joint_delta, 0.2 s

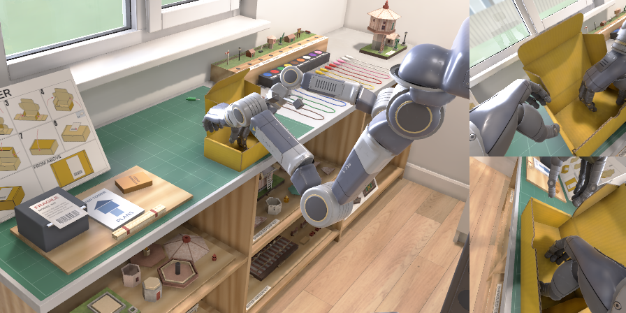R joints 5 47 -28 50 47 -67 -50, 612 -39 777, 1 0 -100, 49 87 1, 49, tips 16 14 124, 21 79 125, 4 78 125, -12 80 122, -27 82 109. L joints 15 30 -24 83 28 -57 -1, 622 98 868, 22 -30 -93, -93 21 -29, 46, tips 15 -16 124, 21 -76 125, 5 -78 126, -13 -78 122, -27 -80 110. Torso joints 547. Base. Camera -199 1167 1572, 51 -70 -50, -78 -62 6

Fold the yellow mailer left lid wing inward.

R497495499482499514488496t495505500i501502500m500500500r500500500l500500500 L510527506484526450492501t500500500i500499500m500501499r500500500l500500500 T499 B500500500
